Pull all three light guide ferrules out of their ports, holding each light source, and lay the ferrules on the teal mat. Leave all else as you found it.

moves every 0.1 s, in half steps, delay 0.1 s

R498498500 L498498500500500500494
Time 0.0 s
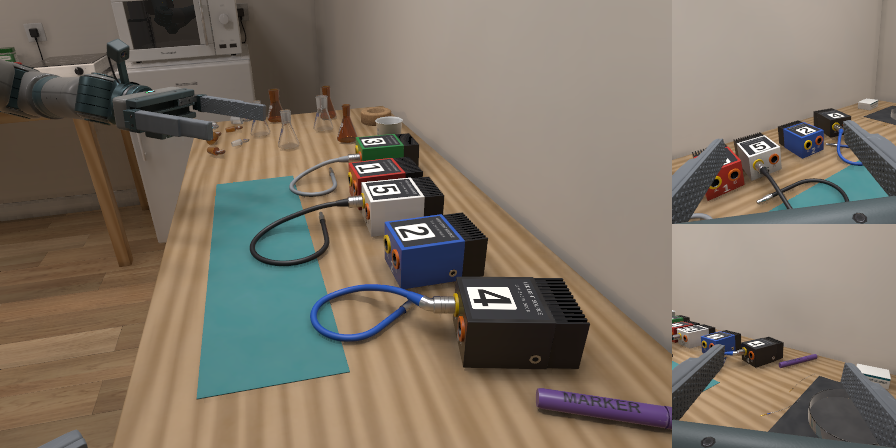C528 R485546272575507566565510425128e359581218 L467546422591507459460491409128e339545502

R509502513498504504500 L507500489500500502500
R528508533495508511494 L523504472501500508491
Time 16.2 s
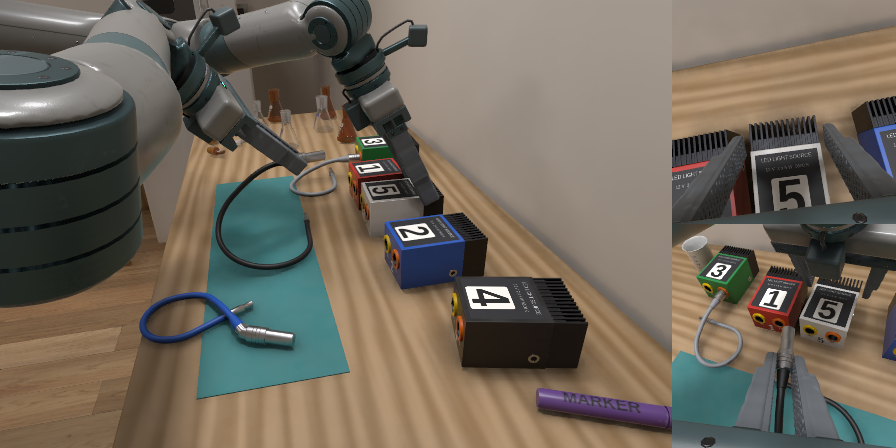C528 R486558415555571544545519413017e464516302 L533571417543590505512500401085e430523455

R450464481480458498500e511450467 L498444498
R450478479480456500500e509456465 L498460498
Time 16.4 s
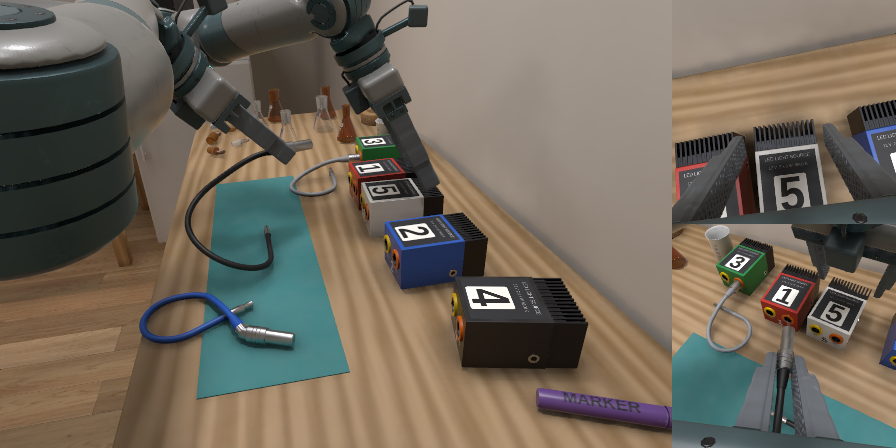C528 R481555413550573546555514418017e465511299 L533566417543590505512500401085e431520455

R450488481480456500500 L498476498
R454512483482458500500
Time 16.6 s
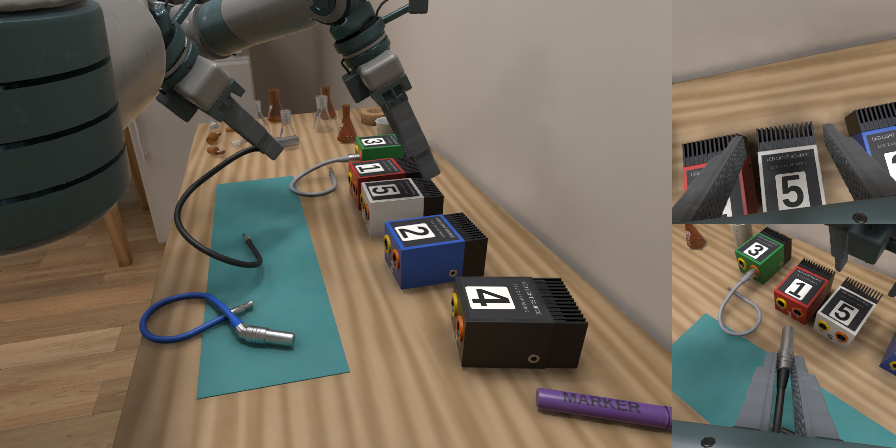C528 R476554411543577548568508427017e466508297 L533564417543590505512500401085e431519455

R461546488484460500500
R473578495486466499500
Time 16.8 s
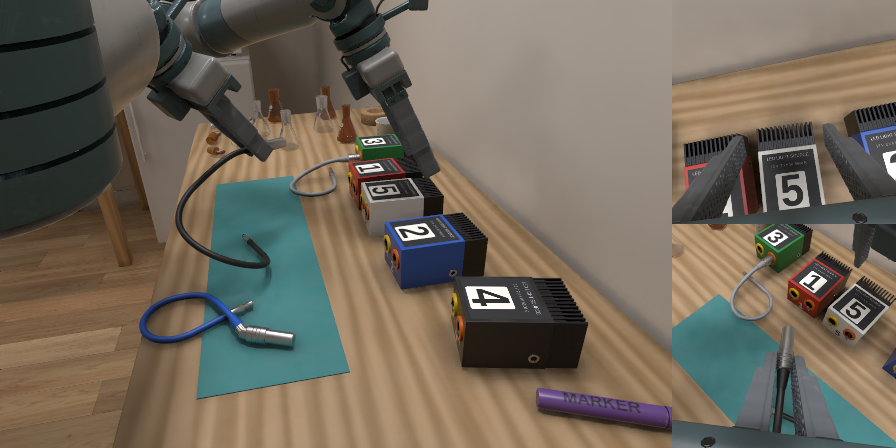C528 R474556410538578549574505433017e466507295 L533563417543590505512500401085e431519455

R488600501488474499500
R497608506490480499500e493554507
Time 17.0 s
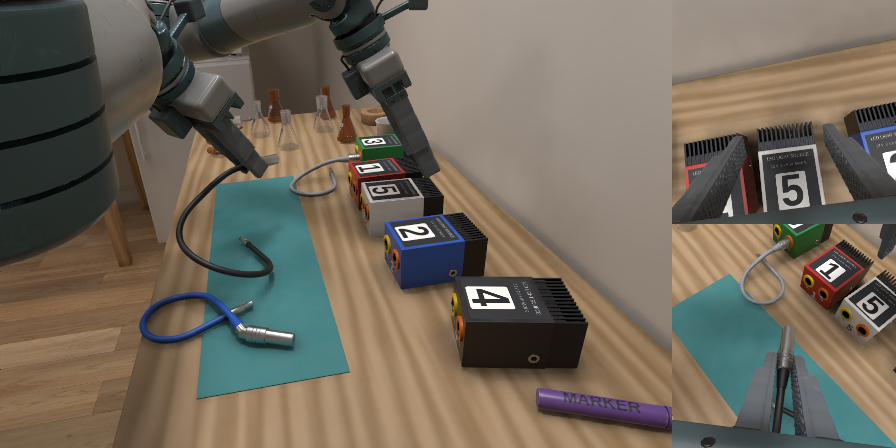C528 R472567410534581549581502441017e465511294 L533563417543590505512500401085e431519455

R501608508494484499500e491556509
R501596506496488498500e491550507
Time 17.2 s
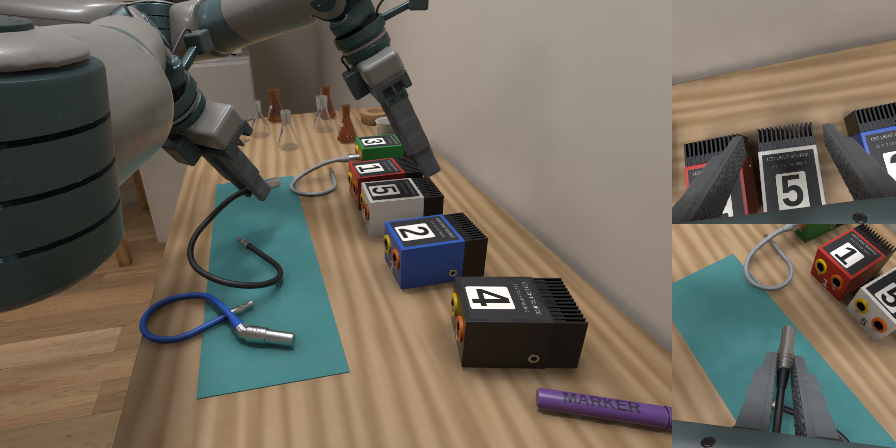C528 R473574411532581548583501444017e465515295 L533563417543590505512500401085e431519455

R500578504
R500552504500496500516
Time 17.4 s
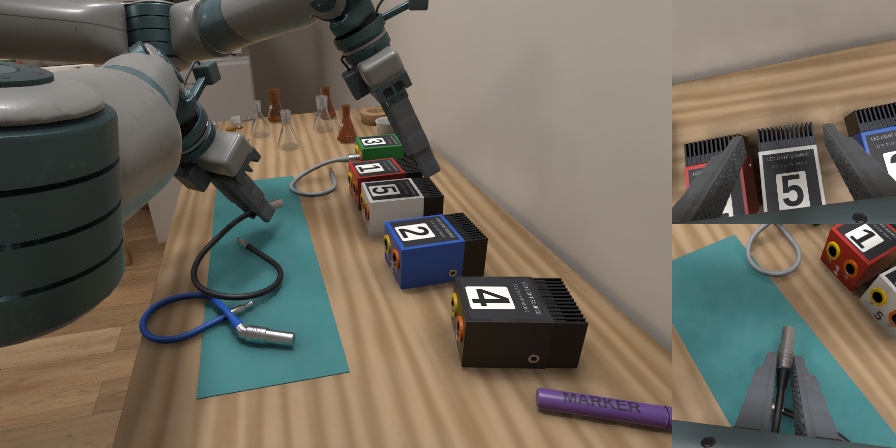C528 R473582412531582549584500446017e464520295 L533563417543590505512500401085e431519455

R500528500
R500508500500500500500
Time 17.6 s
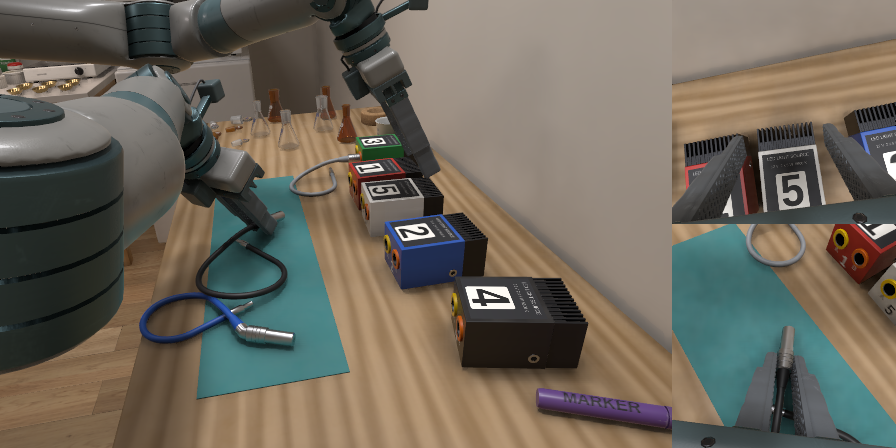C528 R473586412530582549585500447033e463522296 L533563417543590505512500401085e431519455

hold
hold
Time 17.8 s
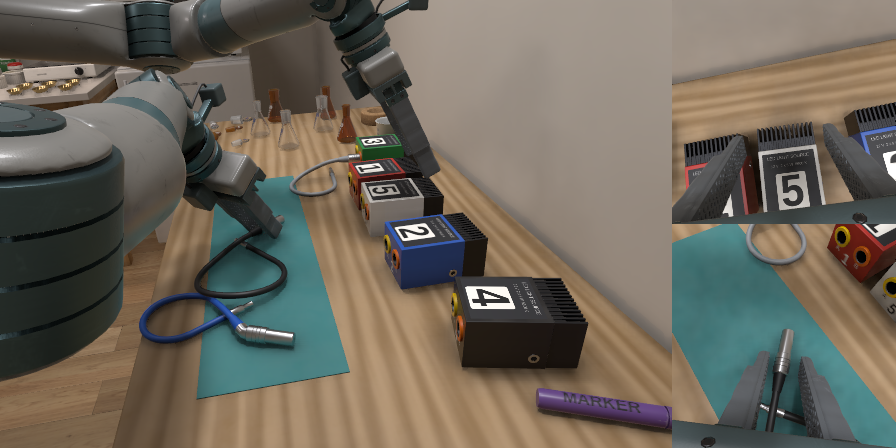C528 R473586412530582549585500447033e463522296 L533563417543590505512500401085e431519455

hold
R498498498
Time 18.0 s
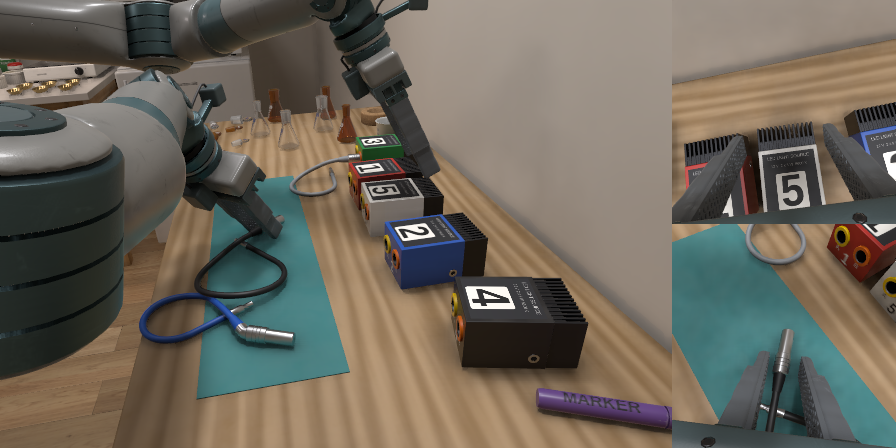C528 R473586412531582549585500447033e463522296 L533563417543590505512500401085e431519455

R496482496 L498496504
R493456493 L496492517500500498500
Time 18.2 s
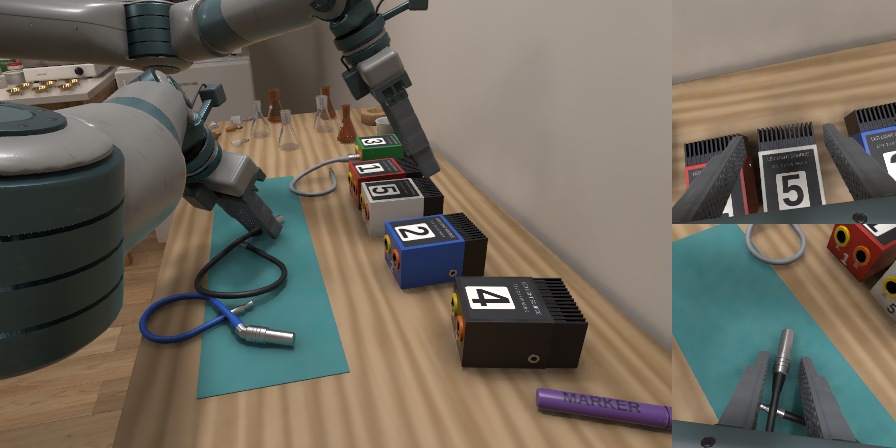C528 R473585412531582549585500447033e463522296 L533563418543590505512500401085e431519455

R498436500504506502500 L493488533
R510438519513514507500 L491484549502500496500
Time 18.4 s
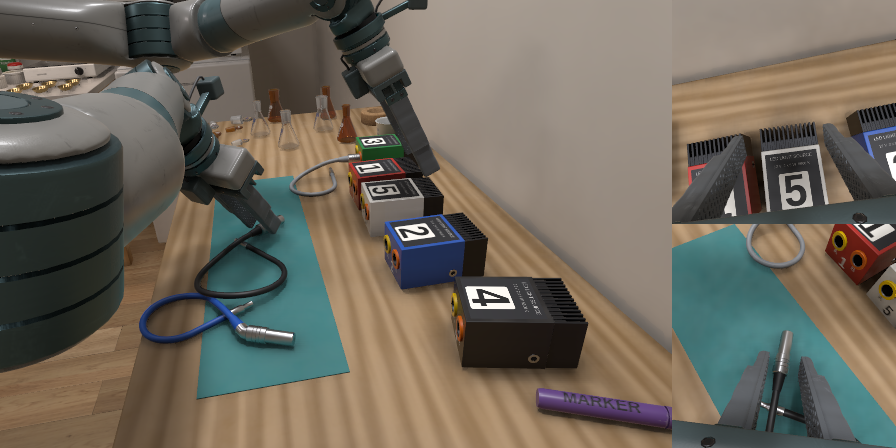C528 R473580412531582549584501446033e464519295 L533563420544590505512500401085e430519457

R522456540521524510500 L492484559502500496500
R530476555527528513500e492528525 L491486567501500494500
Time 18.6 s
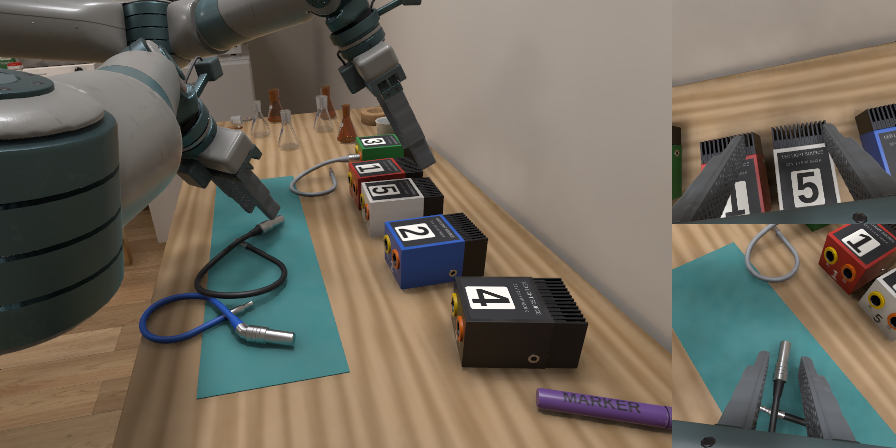C528 R474576414531580551581506441033e464519296 L532562425545589505512500401085e428518460

R535488563529532513500 L491488571499500494503
R537494565531532513500 L489488573499500494500
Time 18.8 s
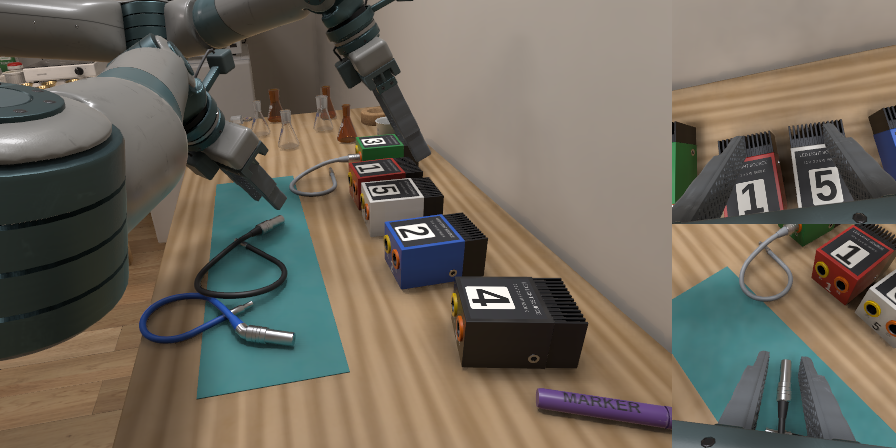C528 R477575420533577555575514435033e463522299 L531561431547588505512500401088e425519465

R537496565531532513500 L489490573
R536496563531532513500 L489494571502502496500
